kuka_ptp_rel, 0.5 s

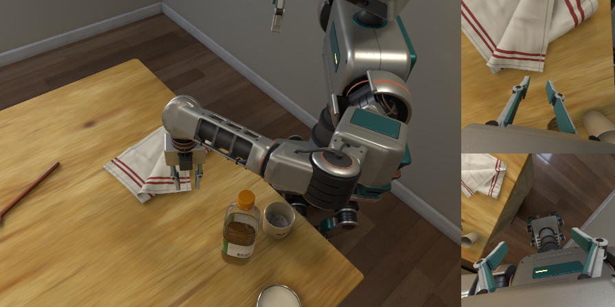R joints 151 4 -95 83 -74 119 -141, 341 39 358, 0 0 -100, 0 -100 0, 144. L joints 130 61 -126 97 -106 103 -80, 540 453 71, 0 0 -100, -98 -21 0, 42. Torso joints 254. Camera 416 988 877, 1 -63 -78, -99 -9 6

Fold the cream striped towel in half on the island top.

R: PTP_REL {A1 0.03, A2 -0.01, A3 0.03, A4 0.03, A5 0.01, A6 0.00, A7 0.05}
L: PTP_REL {A1 -6.27, A2 -1.37, A3 1.75, A4 1.85, A5 -0.25, A6 -5.96, A7 10.60}
